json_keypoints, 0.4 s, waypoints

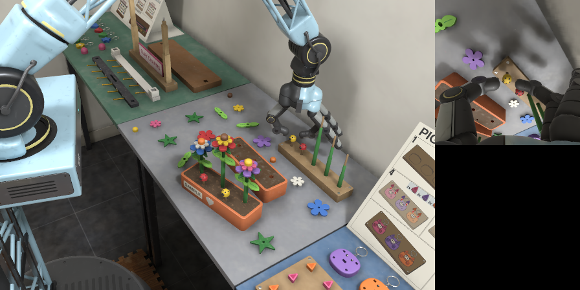R 741 129 66, -1 0 -100, 89 -46 -1, 28, tips 0 -27 158, 30 125 157, 0 25 160, -30 125 157. Camera 276 -736 794, 21 75 -63, 97 -25 2
{"arm": {"points": [742.3, 128.7, 186.2, 720.0, 139.9, 66.4, 762.6, 117.7, 66.0], "thumb": [0.0, -26.7, 157.8], "index": [30.3, 124.6, 156.9], "middle": [0.0, 24.7, 159.8], "ring": [-30.3, 124.6, 156.9]}}

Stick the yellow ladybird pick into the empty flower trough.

{"arm": {"points": [742.3, 128.9, 180.0, 724.4, 138.0, 60.2, 758.7, 120.1, 59.9], "thumb": [0.0, -22.7, 157.8], "index": [30.3, 125.1, 156.8], "middle": [0.0, 19.7, 159.8], "ring": [-30.3, 125.1, 156.8]}}
